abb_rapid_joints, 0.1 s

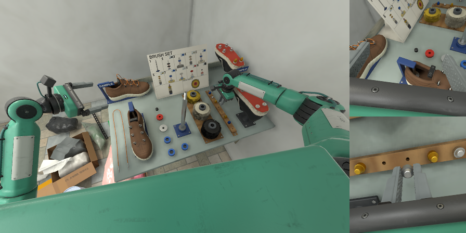R joints 53 49 -71 74 69 -74 105, 635 -415 70, 1 0 -100, 99 16 1, 17. L joints 10 35 2 124 74 -70 137, 550 231 353, 55 -71 -44, -83 -47 -29, 110. Torso joints 786. Base. Camera 125 -13 764, 54 -10 -83, -18 -98 0
T_ROB_R: MoveAbsJ [53.3,48.9,-70.8,73.8,69.2,-73.9,104.5], vmax, fine, tool0;
T_ROB_R: g_MoveTo 17.4;
T_ROB_L: MoveAbsJ [10.5,35.0,2.0,124.2,73.6,-70.0,136.7], vmax, fine, tool0;
T_ROB_L: g_MoveTo 110.0;
Set_torso [786.0];
Set_base [0.0,0.0,0.0];

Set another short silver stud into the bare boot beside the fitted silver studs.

T_ROB_R: MoveAbsJ [56.1,50.8,-69.6,77.6,70.5,-78.5,105.6], vmax, fine, tool0;
T_ROB_R: g_MoveTo 0.0;
T_ROB_L: MoveAbsJ [10.4,34.9,2.0,124.2,73.6,-69.9,136.7], vmax, fine, tool0;
Set_base [0.0,-0.2,0.0];
